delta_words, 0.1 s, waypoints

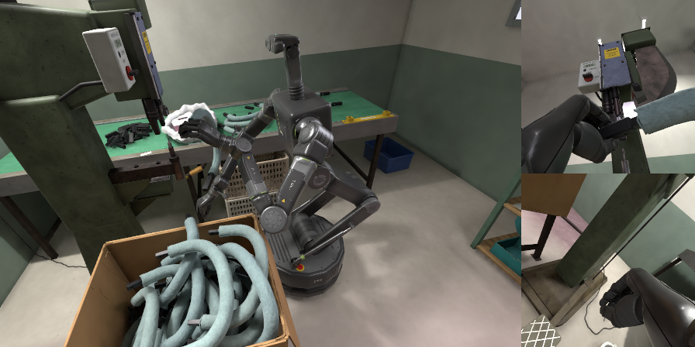R -400 1014 1059, -18 98 -12, -83 -22 -52, 0, tips 15 41 124, 21 51 126, 4 49 125, -12 51 122, -27 53 110. L -313 382 862, -98 9 19, 15 94 30, 15, tips 14 -29 124, 19 -57 125, 3 -60 124, -13 -63 120, -28 -56 110. Base. Camera 1494, -4 57 82, 100 7 0

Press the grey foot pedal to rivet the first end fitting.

R right 47 down 71 near 1 tipaway 1 tipright 1t500503499i500497499m500499499r500501500l500501500 L up 9 near 11 tipnear 2 ccw 3 tipleft 3 close 15t511455476i500521490m501515493r500505498l500499500 B500500500
